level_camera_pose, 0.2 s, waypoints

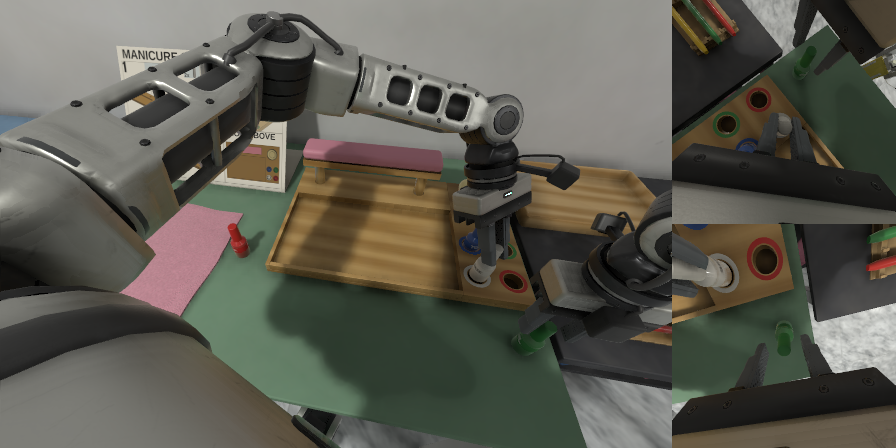R 296 375 145, 0 100 0, 98 0 -21, 46. L 258 358 259, 24 87 -44, -88 0 -48, 17. Base. Head 31 48. Camera 1233, 0 74 67, 100 0 0
R574594286500600500598500479046 L564590315524587456412500452017 B500500500 E500500

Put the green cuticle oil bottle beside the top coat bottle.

R574597286500600501598500479000 L564594315524587456412500452000
